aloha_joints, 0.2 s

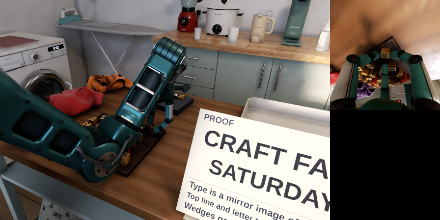R joints 18 31 105 36 -107 161, 515 -50 39, -10 20 -98, -90 -43 0, 32, tips 0 -24 152, 21 12 152, -21 12 152. Torso joints 593. Base. Camera 1 -355 406, 79 39 -47, 45 -89 2
[0.309, 0.539, 1.826, 0.626, -1.864, 2.809, 0.21, 0.000, -0.024, 0.152, 0.021, 0.012, 0.152, -0.021, 0.012, 0.152, 0.593, 0.000, 0.000, 0.000]

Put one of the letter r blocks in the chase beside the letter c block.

[0.310, 0.529, 1.821, 0.623, -1.851, 2.800, 0.21, 0.000, -0.024, 0.152, 0.021, 0.012, 0.152, -0.021, 0.012, 0.152, 0.593, 0.000, 0.000, 0.000]
